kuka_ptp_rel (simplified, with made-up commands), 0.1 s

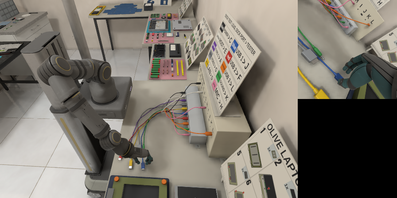R joints 110 52 45 116 11 19 -99, 290 -311 33, 1 -4 -100, 99 14 0, 23, tips 13 21 105, 20 57 105, 5 57 105. Torso joints 585. Base. Camera 390 -709 776, -10 74 -67, 100 8 -5

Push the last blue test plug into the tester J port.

PTP_REL {A1 -0.08, A2 0.30, A3 -0.11, A4 -0.14, A5 -0.12, A6 -0.13, A7 -0.06}
GRIP(23.1)
